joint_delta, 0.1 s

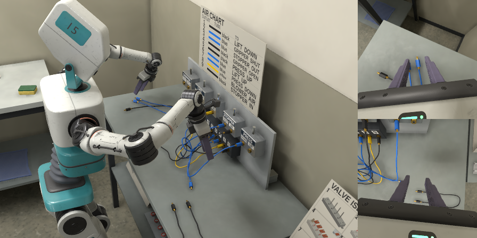R joints 136 64 -121 106 -80 84 47, 480 -349 1079, 27 -4 -96, -14 -99 0, 45. L joints 102 47 -126 59 -90 92 134, 486 552 914, -28 41 -87, 82 57 0, 45. Torso joints 365. Base. Camera -124 -1472 2010, 34 78 -52, 92 -39 1

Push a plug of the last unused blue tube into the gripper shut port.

L498500500499500499500476
